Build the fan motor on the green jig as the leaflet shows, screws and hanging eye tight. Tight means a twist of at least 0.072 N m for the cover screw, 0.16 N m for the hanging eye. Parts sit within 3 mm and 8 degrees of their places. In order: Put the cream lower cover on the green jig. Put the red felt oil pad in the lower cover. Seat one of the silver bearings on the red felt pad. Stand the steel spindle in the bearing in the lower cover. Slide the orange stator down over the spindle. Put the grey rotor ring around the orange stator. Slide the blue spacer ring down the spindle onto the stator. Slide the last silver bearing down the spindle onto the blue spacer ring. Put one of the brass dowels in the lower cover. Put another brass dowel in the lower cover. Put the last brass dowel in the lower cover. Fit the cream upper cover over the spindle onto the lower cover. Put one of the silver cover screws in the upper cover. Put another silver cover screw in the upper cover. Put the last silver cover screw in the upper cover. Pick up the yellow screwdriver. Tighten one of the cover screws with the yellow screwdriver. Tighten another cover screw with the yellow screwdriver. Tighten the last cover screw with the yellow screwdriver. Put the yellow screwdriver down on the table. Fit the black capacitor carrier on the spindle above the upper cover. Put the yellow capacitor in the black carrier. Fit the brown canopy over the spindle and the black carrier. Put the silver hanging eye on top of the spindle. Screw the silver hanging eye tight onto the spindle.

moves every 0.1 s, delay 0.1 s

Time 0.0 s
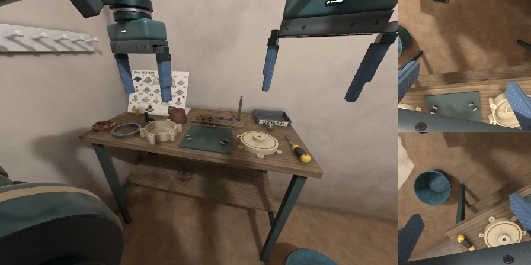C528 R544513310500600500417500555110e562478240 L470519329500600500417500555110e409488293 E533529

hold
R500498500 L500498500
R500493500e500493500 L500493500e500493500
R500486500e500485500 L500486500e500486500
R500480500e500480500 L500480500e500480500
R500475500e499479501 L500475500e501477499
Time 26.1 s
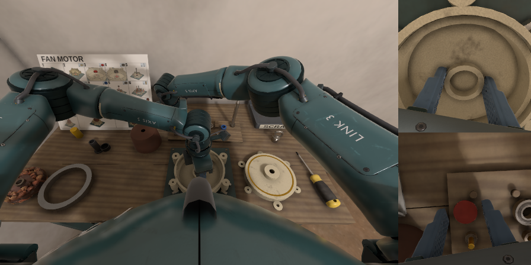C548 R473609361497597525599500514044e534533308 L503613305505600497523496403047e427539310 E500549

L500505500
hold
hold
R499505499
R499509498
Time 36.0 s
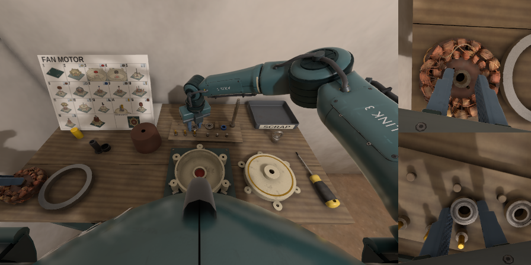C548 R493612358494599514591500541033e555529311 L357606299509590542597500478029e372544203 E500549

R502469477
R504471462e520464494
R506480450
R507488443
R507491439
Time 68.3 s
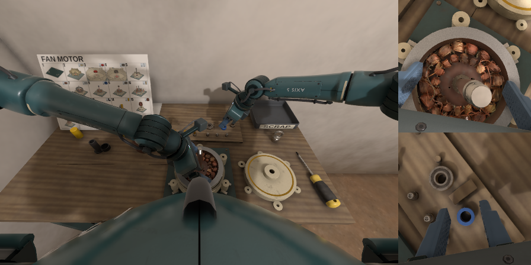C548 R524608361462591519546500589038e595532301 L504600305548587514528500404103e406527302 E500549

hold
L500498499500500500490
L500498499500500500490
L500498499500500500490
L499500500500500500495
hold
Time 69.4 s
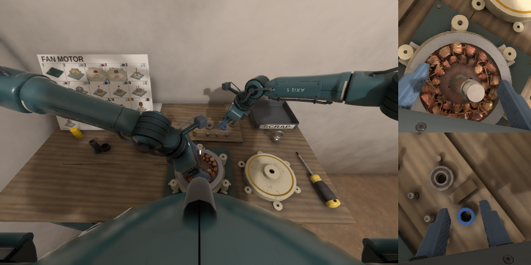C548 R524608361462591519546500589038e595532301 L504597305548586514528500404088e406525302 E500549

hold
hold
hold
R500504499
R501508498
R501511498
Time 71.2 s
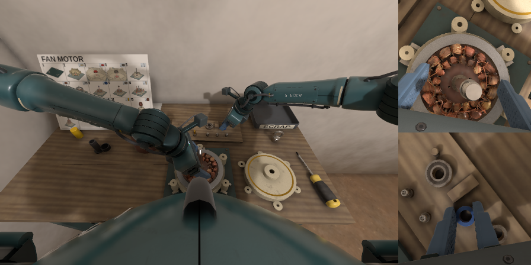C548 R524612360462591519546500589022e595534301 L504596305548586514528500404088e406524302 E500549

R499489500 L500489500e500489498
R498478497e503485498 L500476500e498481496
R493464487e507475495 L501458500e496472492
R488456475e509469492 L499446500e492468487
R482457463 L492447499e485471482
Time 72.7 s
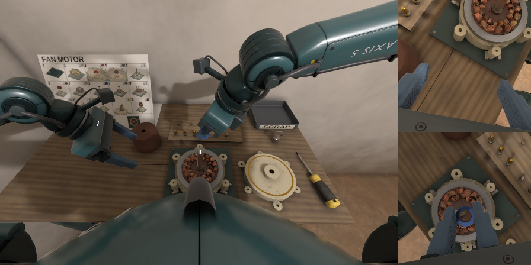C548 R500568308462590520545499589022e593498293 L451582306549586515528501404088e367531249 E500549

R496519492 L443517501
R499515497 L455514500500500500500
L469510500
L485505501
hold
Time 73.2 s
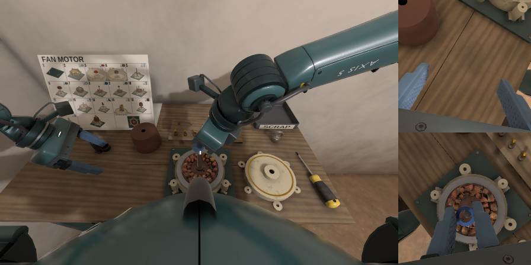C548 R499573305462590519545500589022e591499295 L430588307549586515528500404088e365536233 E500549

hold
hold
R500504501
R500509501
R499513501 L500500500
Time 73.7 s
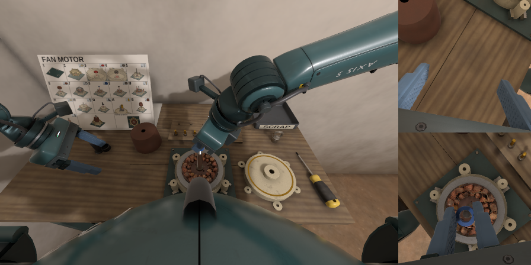C548 R499575306462590519545500589022e591500295 L430588307548586515528501404088e365536233 E500549

R500514500
R500514500
R500513499
R500508500
hold
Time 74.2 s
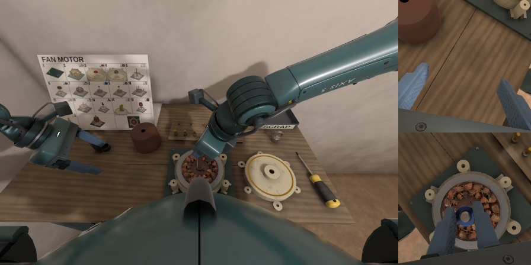C548 R499581306462590519545500589022e589504298 L430588307548586515528501404088e365536233 E500549

R500500500
hold
R500501500
R500507500e497500501
R500516500
R500526500
R501533500
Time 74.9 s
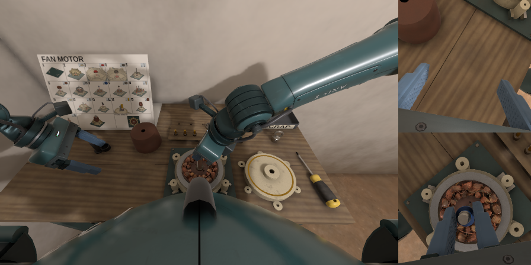C548 R499586306462590519545500589022e588504299 L430588307548586515528501404088e365536233 E500549

R501532500
R500526500e494517508
R500520499e494511506
R500513499e497508504
R501506500
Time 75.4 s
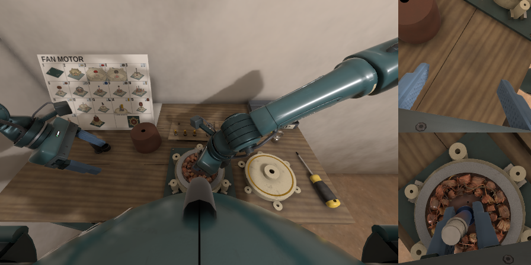C548 R499600306462590520545500589022e585515304 L430588307548586515528501404088e365536233 E500549

R501503500
hold
R501503500500500499500
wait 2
R501503500500500500510
hold
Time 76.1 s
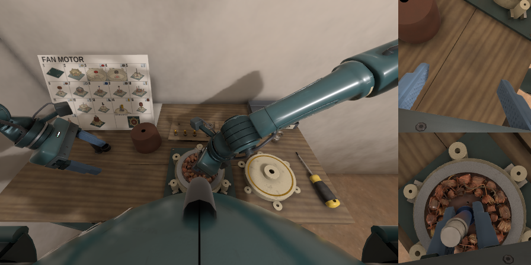C548 R499600306462590520545500589024e585515304 L430588307548586515528501404088e365536233 E500549

hold
hold
R500498500
R500490500
R500480500
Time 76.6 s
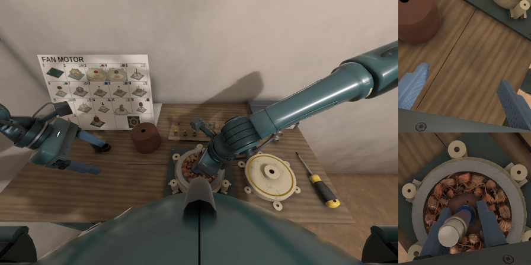C548 R499600306462590520545500589032e585515304 L430588307548586515528501404088e365536233 E500549

R499465500
R500453501e507465483
R500446502
R500447504499500499500
R502463512499499499500
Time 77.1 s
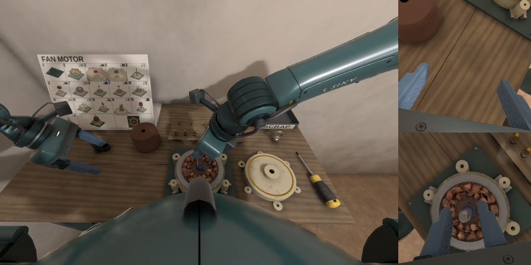C548 R499575306462590520545499589032e590499295 L430588307548586515528501404088e365536233 E500549

R505482522499499499500
R507504534498498498500
R508520543498498497500
R510530548499498496500
R511532549499497496500e492523514 L500500500
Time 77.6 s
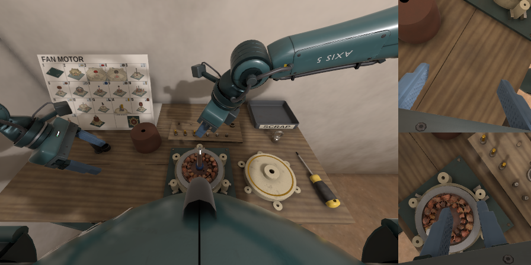C548 R502577325465592516542500591032e591506298 L430588307548586515528501404088e365536233 E500549

R511532550499497496500e490524514
R510532550499497497500e486526515
R510532550499498497500
R510532548499498497500
R509534543499498497500
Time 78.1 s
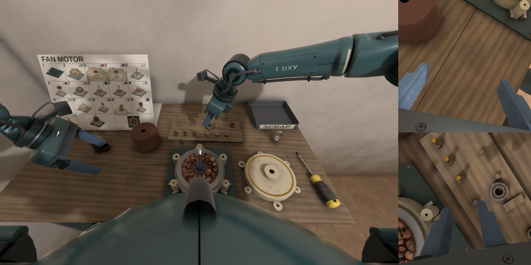C548 R507594351470595512538501593032e584520305 L430588307548586515528501404088e365536233 E500549

R507535535500498497500
R504531522500498498500
R502523510
R500512502
hold
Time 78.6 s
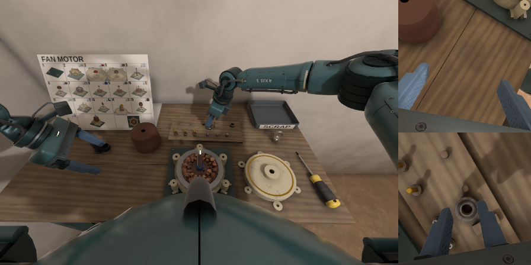C548 R509607361472595510535500594032e578531309 L430588307548586515528501404088e365536233 E500549

R500501500
hold
R500500500500500500514
hold
hold
hold
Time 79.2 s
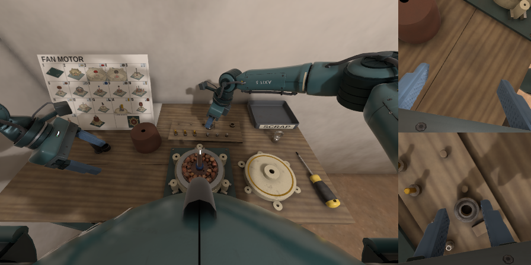C548 R509608361472595510535500594046e578531309 L430588307548586515528501404088e365536233 E500549

R500501500
R500505500
R500510500
R500512500
R500511501
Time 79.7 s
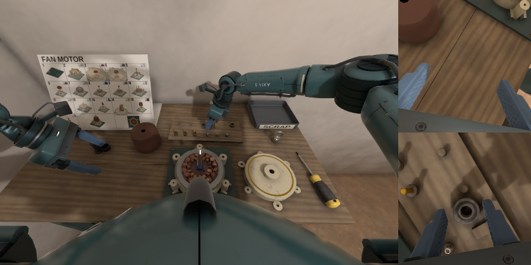C548 R509611362472595510535500594046e577533309 L430588307548586515528501404088e365536233 E500549

R499507500
R499503500
hold
hold
R500500500500501499460
R500500500500501499460
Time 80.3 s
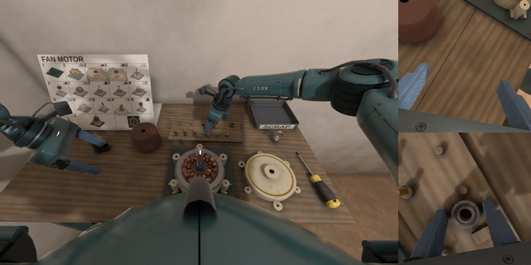C548 R509613362472595510536500593046e576534309 L430588307548586515528501404088e365536233 E500549

R500500500500500500460
R501500500500500500466
R501498500
R500489499
R499478497
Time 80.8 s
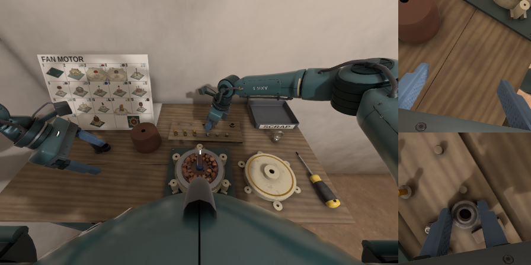C548 R509613362473596511536500593033e577534309 L430588307548586515528501404088e365536233 E500549

R497465487
R495456475500500501500e514466493
R493455463
R491460454
R490463449
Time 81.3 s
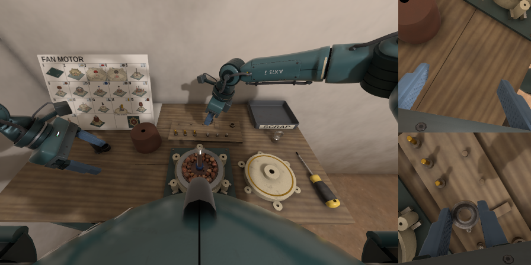C548 R507593349472595511536500593033e584517305 L430588307548586515528501404088e365536233 E500549

R490463448
R490464449
R490464449
R490464450e501471486
R491468451e499472486
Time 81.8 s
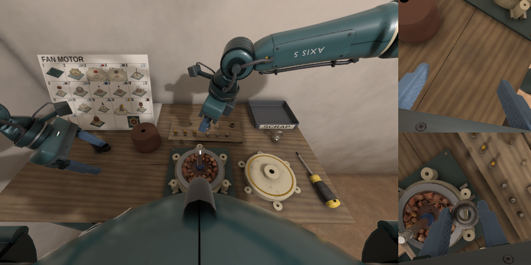C548 R503576325473596511536500593033e588505299 L430588307548586515528501404088e365536233 E500549

R492482458e498480490
R494498468
R496512481
R498518492
R499514498
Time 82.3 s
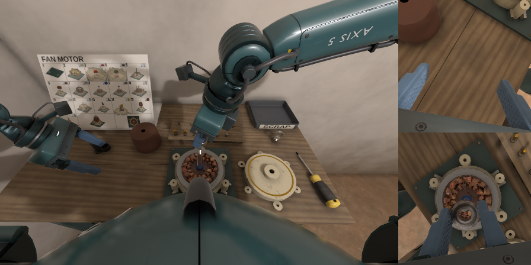C548 R500570306473596511536500593033e586496295 L430588307548586515528501404088e365536233 E500549

hold
hold
hold
R499505501
R499510502
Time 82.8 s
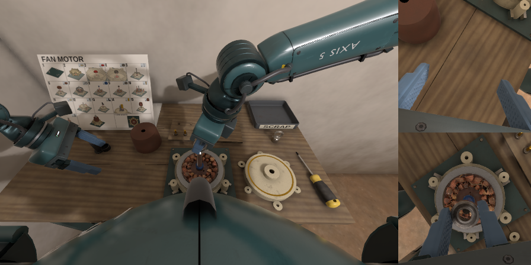C548 R499574305473596510536500593033e585498296 L430588307548586515528501404088e365536233 E500549

R499513501
R500514500
R500515500
R500514500
R500509500
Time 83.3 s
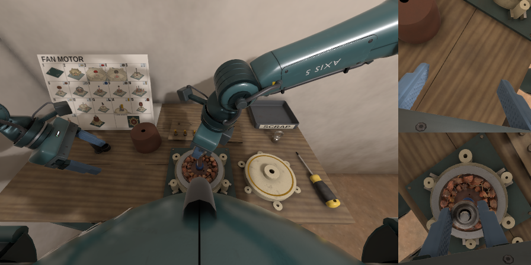C548 R499581306473596510536500593033e584501299 L430588307548586515528501404088e365536233 E500549

hold
hold
R500505500500500499510
R500505500500500499508
hold
hold
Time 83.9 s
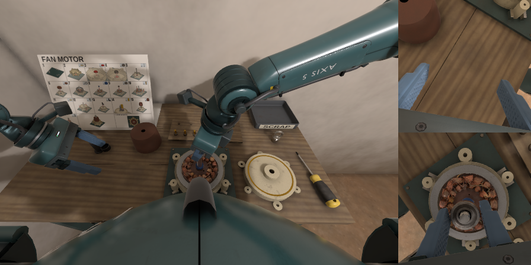C548 R499582305473596511536500593041e583501299 L430588307548586515528501404088e365536233 E500549

R500498500
R500494500500500499500
R501490500499500497500e495491497
R502492500496500489500
R502495499494501483500
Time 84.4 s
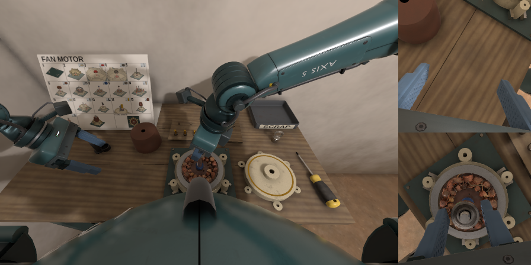C548 R499580305477597509536499593041e580498299 L430588307548586515528501404088e365536233 E500549

R501497498493500483500
R501497499495500486500
R501499499497500492500
hold
hold
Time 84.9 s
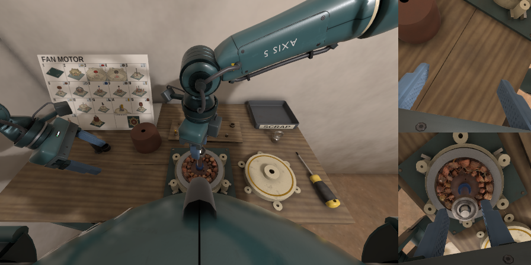C548 R500579305500600501536499593041e570497301 L430588307548586515528501404088e365536233 E500549

R500500500
R500500500500500500478
hold
hold
hold
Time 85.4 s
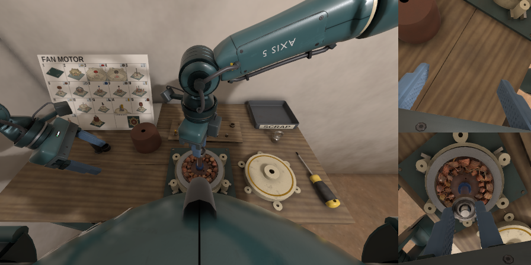C548 R500579305500600501536499593023e570497301 L430588307548586515528501404088e365536233 E500549

R500501500
R500505500
R500511500
R500514500
R501519500
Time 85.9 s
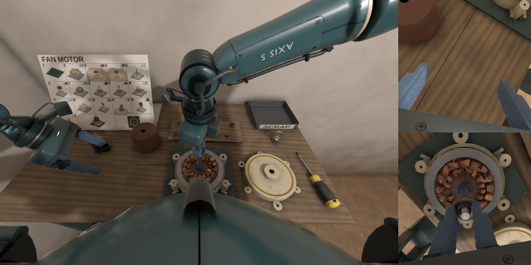C548 R500580305500600501536499593019e569497301 L430588307548586515528501404088e365536233 E500549

R501523500
R501524500
R501524500
R501524499
R501524500
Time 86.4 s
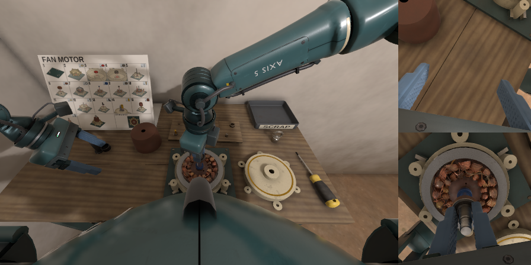C548 R500589305500600501536499593019e567501304 L430588307548586515528501404088e365536233 E500549

R501523500
R501524500
R501524499e493508504
R501523500
R501521500
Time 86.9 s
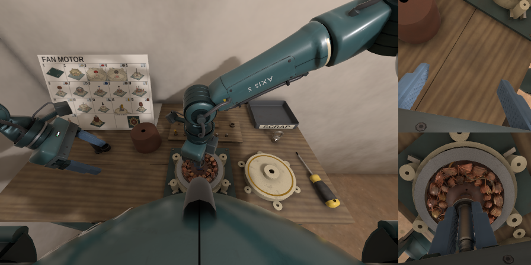C548 R500596305500600501536499593019e565504305 L430588307548586515528501404088e365536233 E500549

R501516500
hold
hold
hold
R501506500500500500503
R501493500
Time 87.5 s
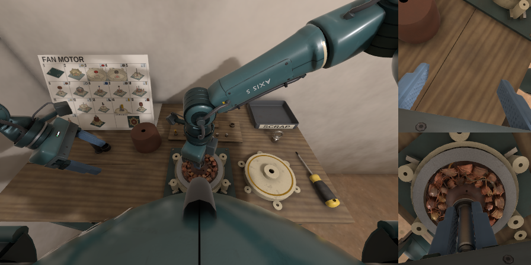C548 R500597306500600501536499593019e565505306 L430588307548586515528501404088e365536233 E500549

R501472500
R500451500
R499444502500501500500
R497449506500503500500
R491468516500507501500
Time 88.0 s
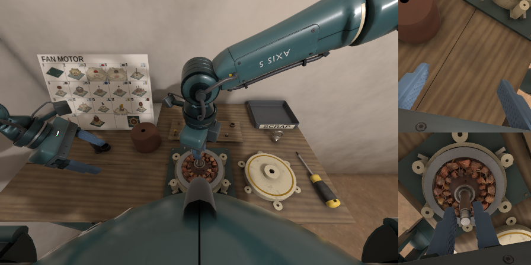C548 R500577306500600502537499593022e570495300 L430588307548586515528501404088e365536233 E500549

R486490526500511501500
R480512536501516501500e476508508
R475525543502520502500e469515512
R473532546502522502500e467522513
R474533547502522502500e466527513
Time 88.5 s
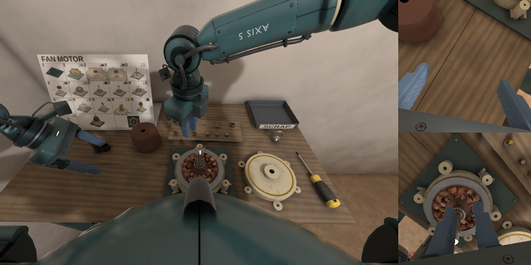C548 R491576320498600503557499582022e562498303 L430588307548586515528501404088e365536233 E500549

R474533547503522502500e465530510
R474533547503521503500e462532508
R476535542502519503500e465535505
R479535536502517502500e467536502
R487531523502511501500e477531501
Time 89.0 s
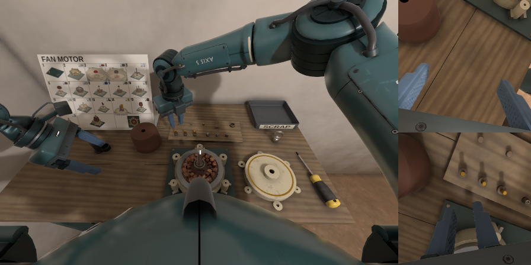C548 R478593344496600506584500554022e543515308 L430588307548586515528501404088e365536233 E500549

R494525511502505501500
R499515503
hold
hold
hold
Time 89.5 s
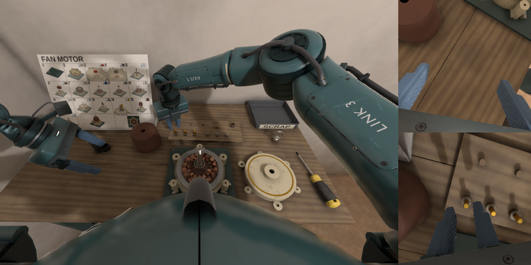C548 R474603350495600509589500545022e537524308 L430588307548586515528501404088e365536233 E500549

R500507501
R501513501
R501517500e501515502
R501515499e502514502
R500510499e500509501
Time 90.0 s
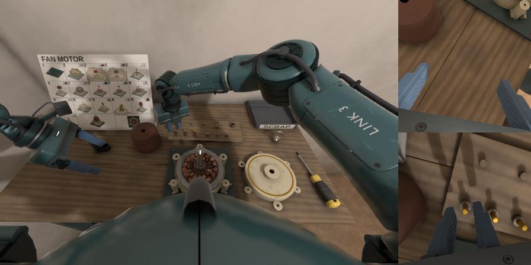C548 R474609350495599509589500545022e537529309 L430588307548586515528501404088e365536233 E500549

R500503500e499504501
hold
hold
R500500500500500500478
hold
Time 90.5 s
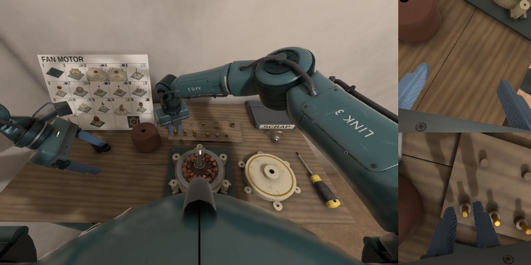C548 R474610350495599509589500545020e537530309 L430588307548586515528501404088e365536233 E500549

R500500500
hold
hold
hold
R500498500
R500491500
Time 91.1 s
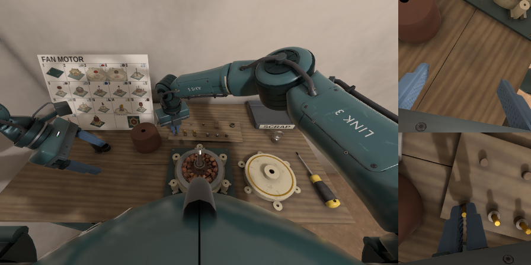C548 R474610350495599509589500545006e537530309 L430588307548586515528501404088e365536233 E500549

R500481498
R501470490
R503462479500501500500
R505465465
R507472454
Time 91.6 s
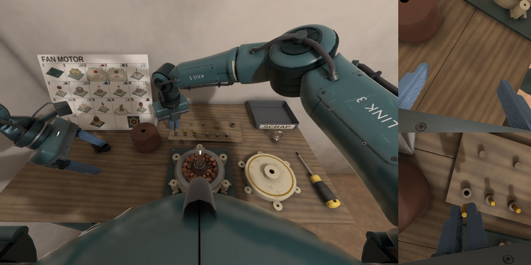C548 R475599346495599509589500545008e541520308 L430588307548586515528501404088e365536233 E500549

R508479449500501500500
R508484450
R506498458499501500500
R504512469
R502520483e494501500
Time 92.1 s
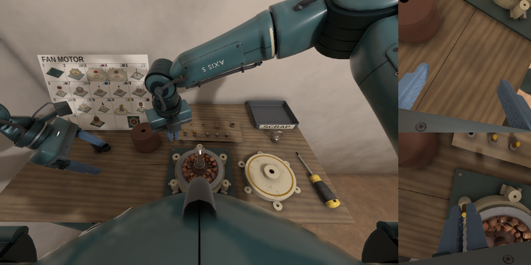C548 R479590320495599510590500543006e549505306 L430588307548586515528501404088e365536233 E500549

R501520493e493504501
R500513498e496504501
R500505499e499503501
hold
hold
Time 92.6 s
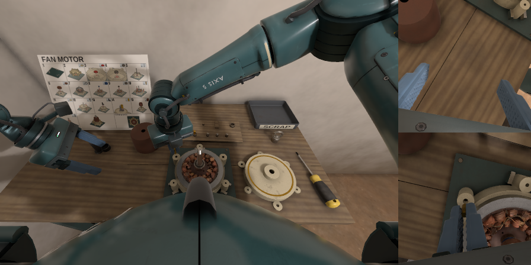C548 R480597317495599509590500543006e548506306 L430588307548586515528501404088e365536233 E500549

R500506500
R500512501
R500513501
R500510501
R500508500
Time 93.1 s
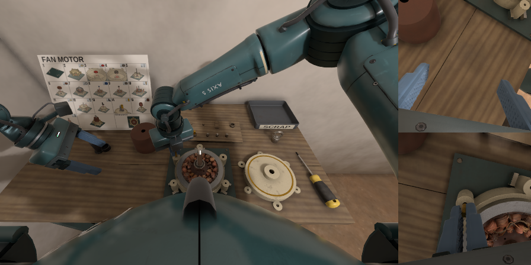C548 R480601317495599509590500543006e547509307 L430588307548586515528501404088e365536233 E500549

R500507500
R500505500
hold
hold
R500506500
R500510500
